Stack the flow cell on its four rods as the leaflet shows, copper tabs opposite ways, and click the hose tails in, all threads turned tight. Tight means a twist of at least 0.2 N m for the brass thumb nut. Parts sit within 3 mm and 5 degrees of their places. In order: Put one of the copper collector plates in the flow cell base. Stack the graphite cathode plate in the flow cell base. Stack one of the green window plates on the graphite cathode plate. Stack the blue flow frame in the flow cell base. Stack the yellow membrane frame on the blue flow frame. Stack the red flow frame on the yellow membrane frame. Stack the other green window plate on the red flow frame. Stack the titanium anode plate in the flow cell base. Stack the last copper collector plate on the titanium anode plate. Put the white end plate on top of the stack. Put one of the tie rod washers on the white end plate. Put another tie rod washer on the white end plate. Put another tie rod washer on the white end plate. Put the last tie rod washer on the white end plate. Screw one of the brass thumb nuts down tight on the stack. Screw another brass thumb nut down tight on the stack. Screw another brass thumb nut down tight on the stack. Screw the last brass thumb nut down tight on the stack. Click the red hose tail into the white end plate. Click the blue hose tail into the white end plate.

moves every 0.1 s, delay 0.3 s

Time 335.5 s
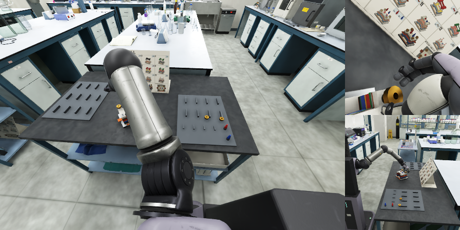C549 R439626389500600500532500595036t511512605i520561606m505561605r492533555e470538317 E414549

R513499512t499507499
R517499506
R519499498t495505499
R519499491t493504500e503489494
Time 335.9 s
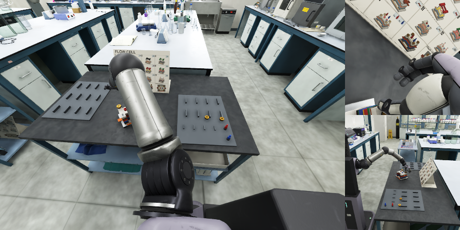C549 R439626394499600500532500595034t518515605i520561606m505561605r492533555e471542320 E414549

R513500484t491500500
R505500481t491496501
R496500481t493493501
R491500484t496492501
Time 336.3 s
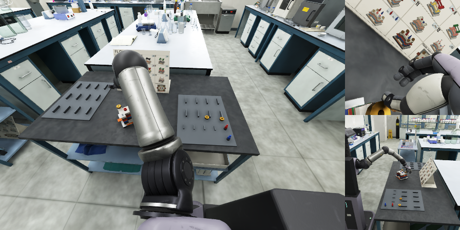C549 R444626394499600500532500595024t517525603i520561606m505561605r492533555e473540320 E414549

R487500489t499491501
R485499494t501494501
R485499500t503495501
R486499505t506497501
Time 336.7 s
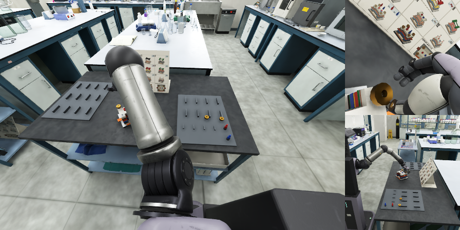C549 R443626389499600500532500595028t508520604i520561606m505561605r492533555e471536317 E414549

R489499510t507499501
R494499514t508503500
R500499516t507506500
R506499516t506508499
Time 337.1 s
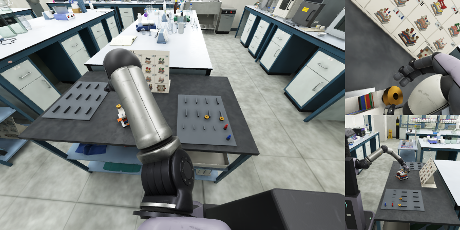C549 R439626389500600500532500595036t507512605i520561606m505561605r492533555e470538317 E414549

R513500513t503510499
R518500507t500511499
R520499499t497510499
R519499491t494507499
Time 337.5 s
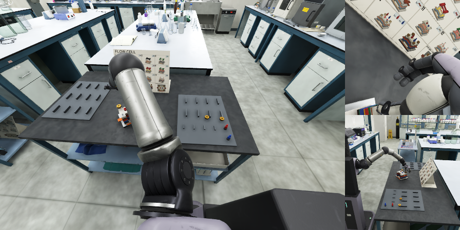C549 R439626394499600500532500595036t517512605i520561606m505561605r492533555e471541320 E414549

R513499484t492502500e498487491
R505500481t492497500
R497500482t493494501
R492500484t495491501
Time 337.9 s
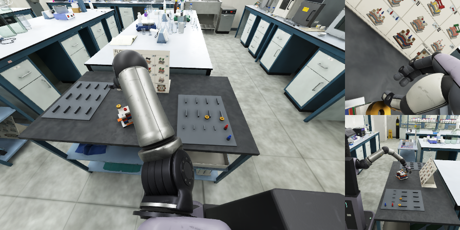C549 R444626394499600500532500595022t518526603i520561606m505561605r492533555e473540320 E414549

R487500489t498489502
R485500493t500489502
R484500500t503490502
R485500505t506493501
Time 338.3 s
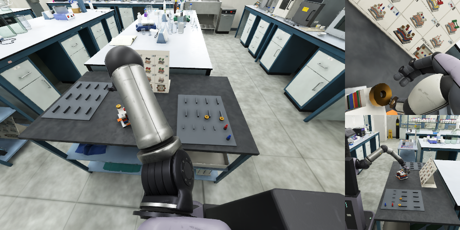C549 R443626389499600500532500595023t508525603i520561606m505561605r492533555e471536317 E414549

R489499511t508497501
R494499514t508501500
R501500515t505504500
R506499515t503507500
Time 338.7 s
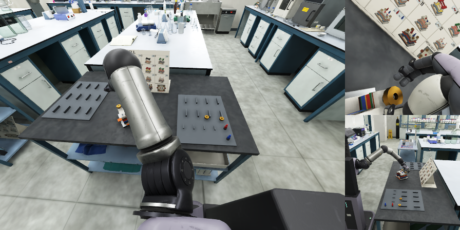C549 R439626389500600500532500595037t508511605i520561606m505561605r492533555e470538317 E414549

R513499512t501508499
R518499506t498508499
R520499498t496508499
R519500490t493506499
